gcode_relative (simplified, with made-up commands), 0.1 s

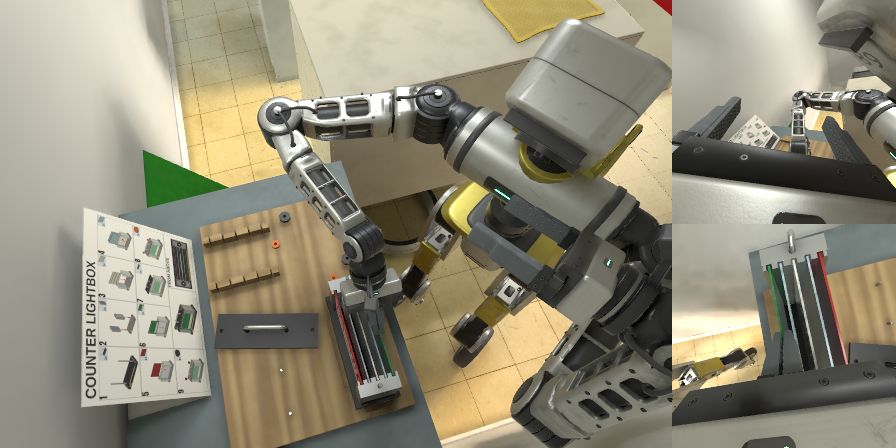R 388 -52 997, 28 48 -83, 86 -51 0, 2. L 298 18 1430, 0 -100 -6, -84 3 -53, 110. Base. Camera 576 43 1845, -31 -34 -89, -69 72 -3

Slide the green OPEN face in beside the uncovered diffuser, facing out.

T1 G91 G1 X0.0 Y0.0 Z0.0 A0.0 B0.0 C0.0 S11.8
